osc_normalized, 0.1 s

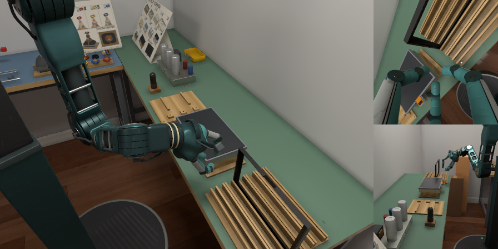R 254 -338 138, 54 -17 -82, -78 27 -57, 28, tips 0 -22 152, 19 11 153, -20 11 152. Base. Camera -116 -620 643, 54 54 -64, 70 -71 -1

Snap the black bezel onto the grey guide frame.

[0.015, -0.127, 0.058, 0.035, 0.107, 0.002, 0.62, 0.000, 0.000, 0.000, 0.000, 0.000, 0.000, 0.000, 0.000, 0.000, 0.000, 0.000, 0.000]
